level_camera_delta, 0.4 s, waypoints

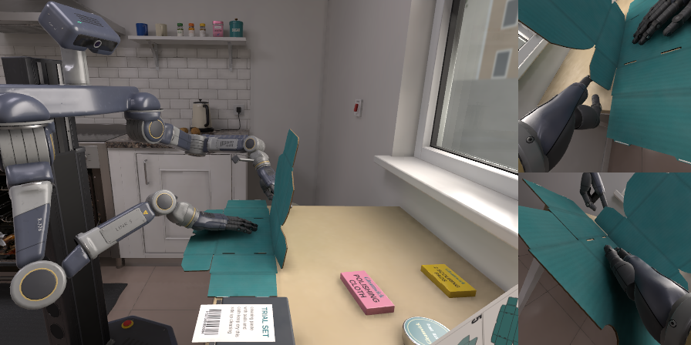R -99 454 839, 30 95 11, 89 -32 34, 30, tips 56 104 74, 27 144 97, 4 153 102, -18 145 97, -40 123 85. L 43 410 1067, 4 100 -6, -56 7 82, 55, tips 20 -78 89, 27 -143 97, 5 -154 102, -10 -37 58, -21 -38 55. Base. Camera 1231, 0 26 97, 100 -1 0

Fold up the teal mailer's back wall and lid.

R496517498497500509485t499500501i500497503m501473521r500498502l500500500 L507498487498521499499i500501500m500501500r500500500l501500500 B500500500
